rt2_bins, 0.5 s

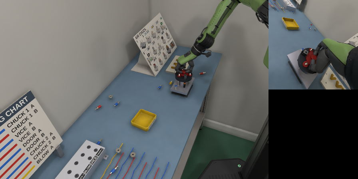R 340 -387 123, 1 2 -100, 100 -3 1, 8, tips 17 31 106, 18 63 108, 7 45 63, -10 43 55. Base. Camera 613 637 898, 2 -76 -65, -100 4 -7

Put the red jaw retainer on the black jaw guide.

0 128 128 128 128 128 128 216 127 122 130 127 135 130 128 128 128 128 128 128 128 128 128
